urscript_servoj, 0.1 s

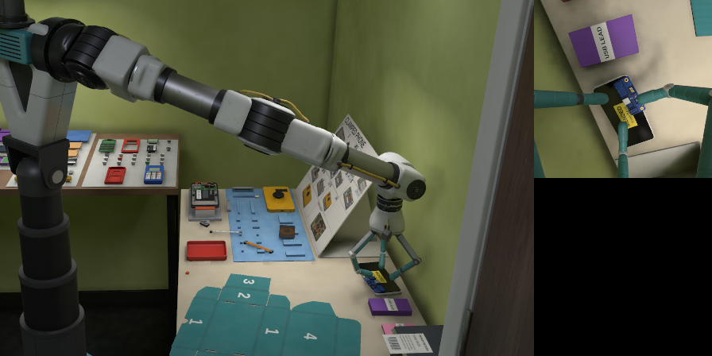R joints 44 73 -69 41 -81 65 61, 412 -735 817, 0 -1 -100, 12 99 -1, 47, tips 0 -30 168, 26 15 168, -26 15 167. Torso joints 460. Base. Camera -912 -1261 1677, 77 50 -39, 56 -82 4
servoj([0.7686, 1.2780, -1.1987, 0.7243, -1.4074, 1.1289, 1.0563])
rq_move(187)
set_thumb([0.000, -0.030, 0.168])
set_index([0.026, 0.015, 0.168])
set_middle([-0.026, 0.015, 0.167])
set_torso([0.460])
set_base([0.000, 0.000, 0.0000])

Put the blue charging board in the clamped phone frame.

servoj([0.7532, 1.2957, -1.1943, 0.7629, -1.4069, 1.1170, 0.8770])
rq_move(186)
set_index([0.025, 0.015, 0.168])
set_base([0.000, 0.000, 0.0001])
